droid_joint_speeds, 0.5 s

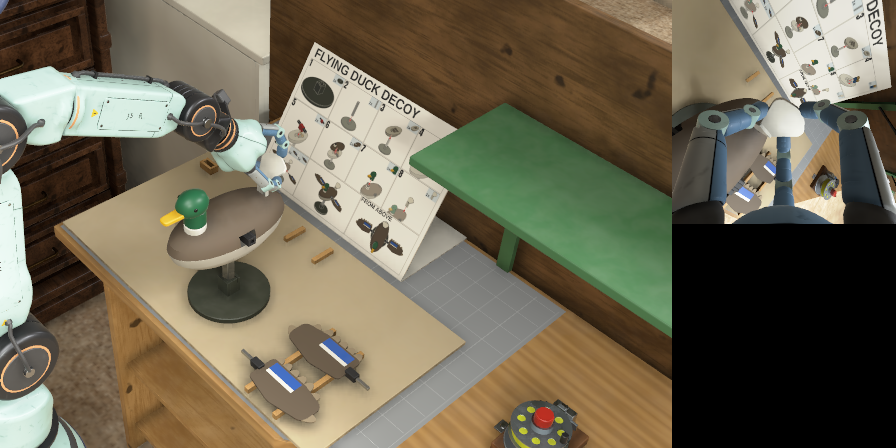R joints -2 -13 119 -4 21 66, 480 15 259, 67 1 -75, 37 -87 32, 40, tips 0 -28 147, 24 14 146, -25 13 147. Torso joints 151. Base. Camera -365 -949 1268, 54 52 -66, 72 -69 6

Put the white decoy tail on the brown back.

[0.00, 0.01, 0.05, -0.02, -0.06, 0.02, 0.73, 0.000, -0.029, 0.009, 0.032, 0.018, 0.014, -0.034, 0.021, 0.013, 0.000, 0.000, 0.000, 0.000]
